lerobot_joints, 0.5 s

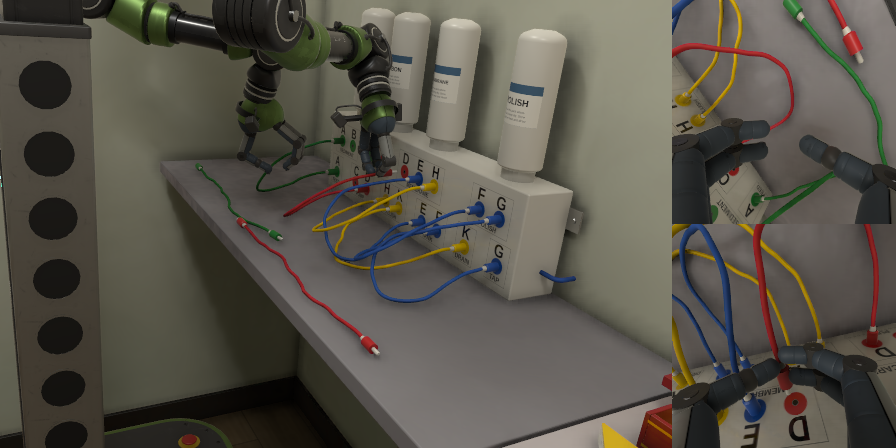R joints -35 8 78 -34 -108 -48, 452 -49 114, 13 -1 -99, 16 99 1, 2, tips 0 -12 129, 12 4 131, -12 11 131. L joints -35 -19 104 -5 -102 -3, 309 83 93, 34 -18 -93, -71 60 -37, 27, tips 0 22 129, 12 -21 131, -12 -22 131. Torso joints 821. Base. Camera -188 -1060 436, 46 82 -34, 89 -46 9
{"right_j1.pos": -34.5, "right_j2.pos": 8.0, "right_j3.pos": 78.2, "right_j4.pos": -33.8, "right_j5.pos": -108.3, "right_j6.pos": -48.0, "right_grip.pos": 2, "right_thumb_x.pos": 0.0, "right_thumb_y.pos": -12.1, "right_thumb_z.pos": 128.7, "right_index_x.pos": 11.5, "right_index_y.pos": 3.7, "right_index_z.pos": 131.0, "right_middle_x.pos": -11.5, "right_middle_y.pos": 11.0, "right_middle_z.pos": 130.6, "left_j1.pos": -34.8, "left_j2.pos": -19.5, "left_j3.pos": 103.9, "left_j4.pos": -5.3, "left_j5.pos": -102.3, "left_j6.pos": -3.0, "left_grip.pos": 21, "left_thumb_x.pos": 0.0, "left_thumb_y.pos": 22.5, "left_thumb_z.pos": 129.2, "left_index_x.pos": 11.5, "left_index_y.pos": -21.0, "left_index_z.pos": 130.6, "left_middle_x.pos": -11.5, "left_middle_y.pos": -21.5, "left_middle_z.pos": 130.7, "t1.pos": 821.4, "forward.pos": 0.0, "left.pos": 0.0, "turn_left.pos": 0.0}

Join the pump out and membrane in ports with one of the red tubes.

{"right_j1.pos": -33.9, "right_j2.pos": 9.6, "right_j3.pos": 76.4, "right_j4.pos": -35.5, "right_j5.pos": -106.2, "right_j6.pos": -52.4, "right_grip.pos": 0, "right_thumb_x.pos": 0.0, "right_thumb_y.pos": -7.0, "right_thumb_z.pos": 125.8, "right_index_x.pos": 11.5, "right_index_y.pos": -1.6, "right_index_z.pos": 127.9, "right_middle_x.pos": -11.5, "right_middle_y.pos": 6.7, "right_middle_z.pos": 128.3, "left_j1.pos": -34.8, "left_j2.pos": -19.5, "left_j3.pos": 103.9, "left_j4.pos": -5.3, "left_j5.pos": -102.3, "left_j6.pos": -3.1, "left_grip.pos": 22, "left_thumb_x.pos": 0.0, "left_thumb_y.pos": 23.3, "left_thumb_z.pos": 129.6, "left_index_x.pos": 11.5, "left_index_y.pos": -21.5, "left_index_z.pos": 130.5, "left_middle_x.pos": -11.5, "left_middle_y.pos": -21.2, "left_middle_z.pos": 130.1, "t1.pos": 821.4, "forward.pos": -0.2, "left.pos": 0.0, "turn_left.pos": 0.0}
